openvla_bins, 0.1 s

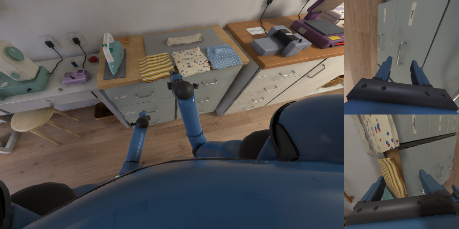R 4 -190 657, -19 -42 89, 13 88 45, 90. L -216 10 909, -15 -21 97, -17 -96 -24, 50. Base. Camera 1378, 0 -48 -88

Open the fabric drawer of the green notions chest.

128 128 128 128 128 128 243 128 130 132 128 128 128 134 128 128 128
